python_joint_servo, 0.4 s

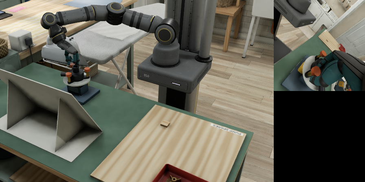R joints 79 73 75 51 -34 104 -112, 387 -320 134, 1 0 -100, 7 100 0, 18, tips 13 18 104, 13 60 106, 5 37 62. Torso joints 576. Base. Camera 1377 570 811, -74 -41 -53, -49 87 1
arm.servo_j([1.384, 1.279, 1.305, 0.896, -0.588, 1.823, -1.962])
arm.gripper.move(0.018)
arm.move_thumb(0.013, 0.018, 0.104)
arm.move_index(0.013, 0.060, 0.106)
arm.move_middle(0.005, 0.037, 0.062)
torso.move(0.576)
base.move(0.000, 0.000, 0.000)

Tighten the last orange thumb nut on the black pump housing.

arm.servo_j([1.374, 1.282, 1.301, 0.883, -0.591, 1.840, -1.976])
arm.gripper.move(0.013)
arm.move_thumb(0.013, 0.022, 0.104)
arm.move_index(0.013, 0.054, 0.106)
